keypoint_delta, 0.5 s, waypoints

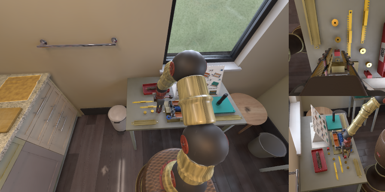R 119 884 535, 0 100 0, -6 0 100, 34. Base. Camera 951, 0 80 60, 100 0 0

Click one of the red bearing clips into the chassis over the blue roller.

R502510500500500501499499501 B500500500
